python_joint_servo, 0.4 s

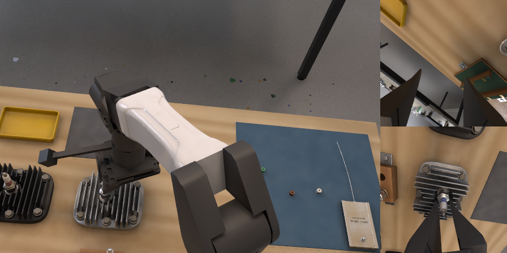R joints 35 -3 119 64 89 99, 249 -111 72, 1 2 -100, 90 44 1, 21. L joints -17 -17 123 48 72 15, 328 316 120, 49 -17 -85, -36 85 -38, 75. Camera -124 -212 832, 57 -5 -82, 9 -99 12
right.servo_j([0.617, -0.051, 2.069, 1.110, 1.561, 1.730])
right.gripper.move(0.021)
left.servo_j([-0.299, -0.292, 2.140, 0.834, 1.256, 0.257])
left.gripper.move(0.075)

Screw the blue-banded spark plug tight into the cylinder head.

right.servo_j([0.645, 0.081, 1.932, 1.118, 1.564, 0.906])
